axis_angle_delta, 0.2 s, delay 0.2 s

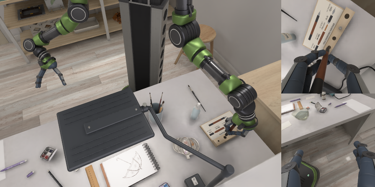R 380 -369 94, 66 35 -67, 45 -89 -3, 126, tips 0 -75 146, 12 74 147, -12 74 147. L 319 596 105, -3 -12 -99, 31 94 -12, 0, tips 0 7 145, 12 -14 147, -12 0 143. Base. Camera 829 385 922, -55 -25 -80, -38 92 -3

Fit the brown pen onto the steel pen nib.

right position: 0.0 0.0 0.0
left position: -1.2 1.1 0.7; rotation: -0.01 0.00 1.00 46.1; gripper: 0.1; thumb: 0.0 -1.0 -0.5; index: 0.0 1.0 -0.4; middle: 0.0 0.2 -0.1
base: 0.0 0.0 0.0
